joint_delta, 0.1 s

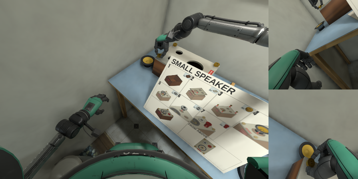R joints 96 43 -99 81 93 -45 -2, 620 -156 156, 0 0 -100, 77 64 0, 13, tips 17 27 124, 15 65 126, 7 45 69, -10 42 62, -21 40 56. L joints -32 33 -7 128 14 -22 7, 369 166 -6, 39 -15 -91, -84 35 -41, 46, tips 15 -17 124, 21 -77 125, 4 -77 125, -13 -77 121, -27 -79 109. Torso joints 263. Base. Head 0 50. Camera 123 -10 526, 56 1 -83, 0 -100 -1

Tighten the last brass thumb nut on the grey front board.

R500500500500499500501504t496497499i504503499m500500500r500500499l500500500 L500500500500500500500501t500500500i500499501m501500500r500500500l500500500 B500500500
